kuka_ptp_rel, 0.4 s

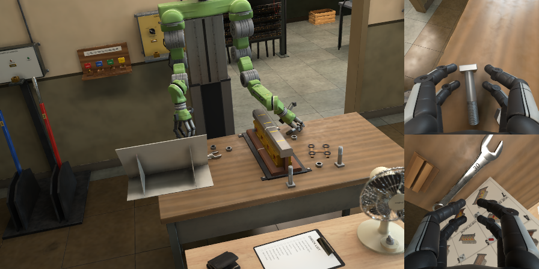R joints 8 -22 74 59 42 -119 -12, 532 -247 159, 26 0 -97, 68 71 18, 19, tips 18 -18 147, 18 18 147, -18 18 146, -18 -18 146. L joints 8 -15 46 58 -2 -115 -135, 414 406 34, -17 63 -76, 96 26 0, 50, tips 18 31 147, 18 -35 147, -18 -31 147, -18 30 146. Torso joints 771. Base. Camera 2231 -338 1099, -87 9 -48, 17 98 -12

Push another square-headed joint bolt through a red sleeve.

R: PTP_REL {A1 -0.02, A2 -0.08, A3 0.03, A4 0.07, A5 -0.01, A6 0.00, A7 0.02}
R: GRIP(19.2)
L: PTP_REL {A1 4.00, A2 -1.98, A3 2.27, A4 2.39, A5 6.26, A6 1.05, A7 -5.05}
L: GRIP(46.5)
L: SET_ring({ring_x 0.0, ring_y 1.1, ring_z 0.1})
